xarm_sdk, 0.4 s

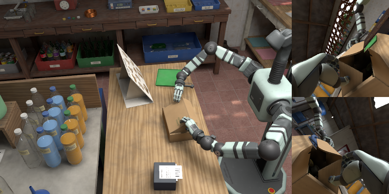R 569 -110 943, 31 68 -67, 15 66 74, 46, tips 13 9 105, 17 68 105, 3 67 105, -11 67 103. L 564 97 941, 34 -65 -68, -21 65 -73, 35, tips 13 -18 104, 17 -67 105, 4 -64 104, -11 -63 102. Base. Camera 831 1120 2069, -4 -75 -65, -99 9 -5
right.set_servo_cartesian([568.6, -110.1, 942.6, 132.0, 5.9, 161.0])
right.set_gripper_position(485)
right.move_thumb(12.8, 8.9, 104.9)
right.move_index(17.4, 68.1, 105.5)
right.move_middle(3.4, 66.9, 105.5)
right.move_ring(-10.7, 66.9, 102.6)
left.set_servo_cartesian([563.5, 97.3, 941.0, -132.7, 5.0, -156.9])
left.set_gripper_position(370)
left.move_thumb(12.5, -17.6, 103.9)
left.move_index(17.3, -66.7, 105.1)
left.move_middle(3.6, -64.0, 104.4)
left.move_ring(-10.6, -63.1, 102.4)
base.move(0.0, 0.0, 0.0)

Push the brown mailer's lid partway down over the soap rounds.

right.set_servo_cartesian([562.4, -113.5, 933.1, 146.8, 11.0, 166.7])
right.set_gripper_position(466)
right.move_thumb(12.8, 10.0, 104.9)
right.move_index(17.5, 66.6, 106.2)
right.move_middle(3.4, 67.2, 105.5)
right.move_ring(-10.7, 68.5, 102.6)
left.set_servo_cartesian([557.5, 102.5, 931.2, -147.4, 10.4, -162.4])
left.set_gripper_position(417)
left.move_thumb(12.3, -15.4, 103.9)
left.move_index(17.4, -68.1, 105.1)
left.move_middle(3.6, -66.8, 104.4)
left.move_ring(-10.5, -65.8, 102.4)
